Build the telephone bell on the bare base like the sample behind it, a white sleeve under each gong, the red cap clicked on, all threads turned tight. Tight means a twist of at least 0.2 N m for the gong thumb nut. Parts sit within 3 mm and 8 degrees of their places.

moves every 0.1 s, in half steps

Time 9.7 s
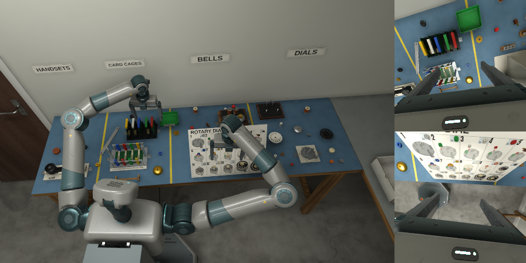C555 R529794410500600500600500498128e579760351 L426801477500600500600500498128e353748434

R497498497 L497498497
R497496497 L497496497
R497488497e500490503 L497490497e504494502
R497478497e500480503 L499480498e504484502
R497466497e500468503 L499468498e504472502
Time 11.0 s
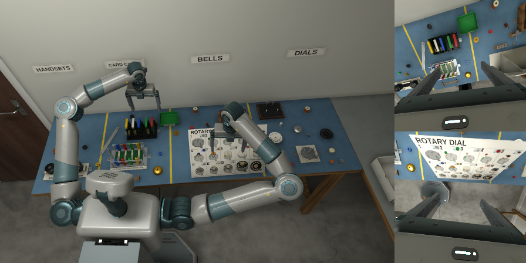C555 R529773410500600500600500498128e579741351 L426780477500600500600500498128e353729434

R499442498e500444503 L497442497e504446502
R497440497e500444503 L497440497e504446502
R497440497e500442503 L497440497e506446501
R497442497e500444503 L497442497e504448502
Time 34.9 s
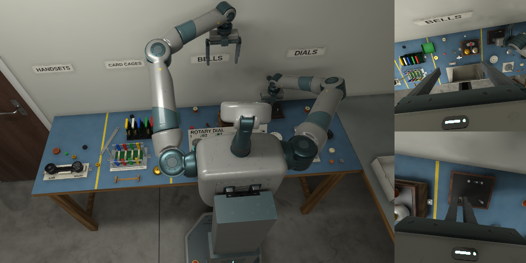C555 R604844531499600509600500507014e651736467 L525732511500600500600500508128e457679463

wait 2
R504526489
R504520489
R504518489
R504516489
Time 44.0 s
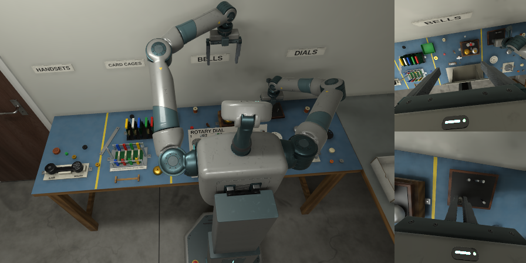C555 R604848529499600508600500508014e652738467 L525733512500600500600500508128e457679462

R498494494
hold
R499496493
R501498494
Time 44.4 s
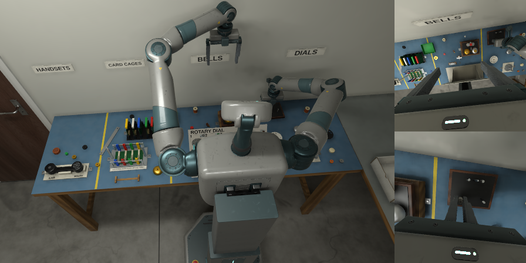C555 R604848529499600508600500508014e652737466 L525732512500600500600500508128e457679462

R502498496
R500498497
hold
R497502497
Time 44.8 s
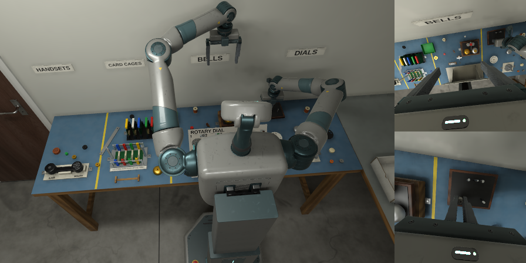C555 R604848529499600508600501508014e652738466 L525732512500600500600500508128e457679462

R497508497
hold
hold
hold
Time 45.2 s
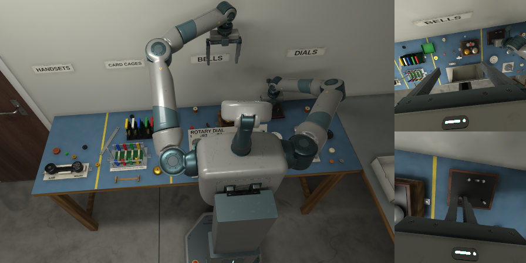C555 R604849529499600508600500508014e652738466 L525732512500600500600500508128e457679462

hold
R499508496
R499518496
R499526496e483518511
R499528496e483516508
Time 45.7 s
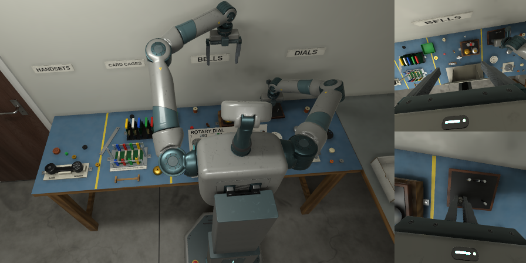C555 R604852529499600508600501508014e651740467 L525732512500600500600500508128e457679462

R499520496
hold
hold
hold
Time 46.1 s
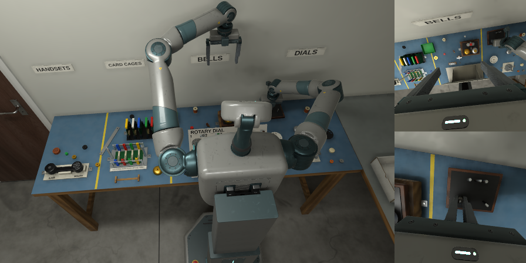C555 R604854529499600508600501508014e650741467 L525732512500600500600500508128e457679462

hold
R499502496499500498511
hold
hold
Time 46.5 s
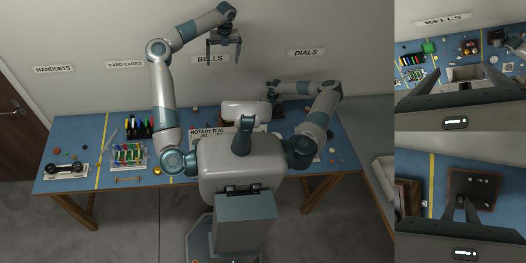C555 R605854529499600508600500507026e650741467 L525732512500600500600500508128e457679462

R499498498500500500500
R499488498 L491506492500500500460
R499468498 L481520482500498500460
R494434499 L465542469500494500460
R489402499504498502500 L447564453500490500500
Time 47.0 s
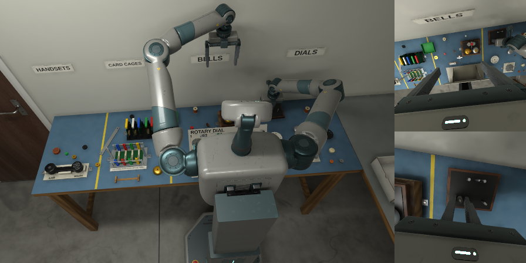C555 R605851529499600508600500508025e651738467 L523736510500600500600501509128e453680462

R473382501508496501522 L431580440500488500500
R448378503510496500500 L425590432499486498460
R420390505511496501500e477440516 L424594430499486498486
R397410509511496501500e456452528 L423598433499486498500e408542479
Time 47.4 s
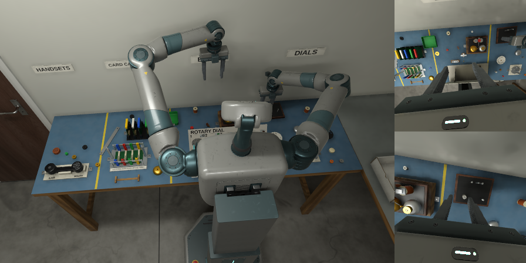C555 R598832530498599513600500509047e653728466 L512750500500600500599500517076e437686460

R381430508511494501500e438462537 L423598433500486500500
R369448510513494500500 L423596433500486500500
R363462508513494500500 L424596430498486501500
R358472509514494502500 L424596430497486500500
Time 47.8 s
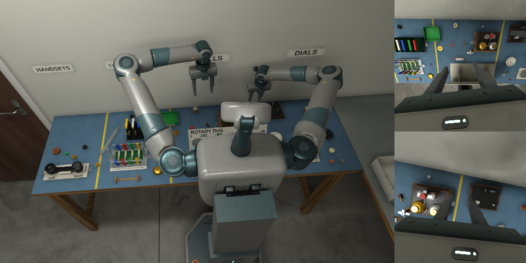C555 R580823532498598519599500512047e643722472 L501764491500600501597500524076e422693455

R358480509512494503500 L424596430497486500500e422550470
R358488509512496503500 L425596432499486498500e424550466
R357494510512496503500 L425596432500486500500
R357496510514496504500 L427596431500486500500
